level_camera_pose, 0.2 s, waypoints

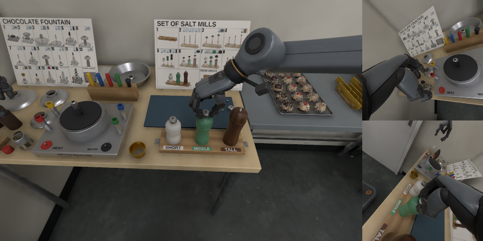R 74 373 358, 0 100 0, -100 1 8, 17, tips 17 29 123, 25 62 124, 6 63 124, -14 43 56. L -444 288 315, -1 100 0, 46 0 -89, 56, tips 17 -10 124, 27 -83 125, 6 -83 124, -13 -40 66. Base. Head 0 49. Camera 1394, 0 75 66, 100 0 0
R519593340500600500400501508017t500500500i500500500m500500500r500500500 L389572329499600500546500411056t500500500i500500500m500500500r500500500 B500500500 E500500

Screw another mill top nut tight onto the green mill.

R518593340500600501407500536002t502513497i499492498m500495498 Li500501500m500499500r500500499
